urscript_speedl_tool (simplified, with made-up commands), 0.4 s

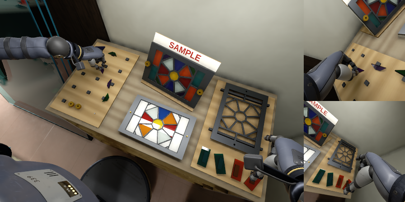R 278 459 47, 0 100 0, 54 0 84, 72, tips 15 -12 123, 15 106 124, 6 44 74, -10 40 66, -21 39 60. L -262 635 475, -2 100 0, -76 -2 -65, 0, tips 15 -40 124, 17 -55 126, 6 -45 63, -10 -43 56, -22 -42 51. Base. Camera 708, -2 91 42, 100 3 0

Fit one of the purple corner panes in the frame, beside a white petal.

right: speedl(in_tool([0.000, 0.000, 0.000, 0.00, 0.00, 0.00]), a=5)
right: rq_move(65)
right: set_thumb([0.000, 0.000, 0.000])
right: set_index([0.000, 0.000, 0.000])
right: set_middle([0.000, 0.000, 0.000])
right: set_ring([0.000, 0.000, 0.000])
right: set_little([0.000, 0.000, 0.000])
left: speedl(in_tool([0.302, -0.010, -0.005, -0.05, 0.00, 1.18]), a=5)
left: rq_move(255)
left: set_thumb([0.000, 0.000, 0.000])
left: set_index([0.000, 0.000, 0.000])
left: set_middle([0.000, 0.000, 0.000])
left: set_ring([0.000, 0.000, 0.000])
left: set_little([0.000, 0.000, 0.000])
set_base([0.000, 0.000, 0.000])
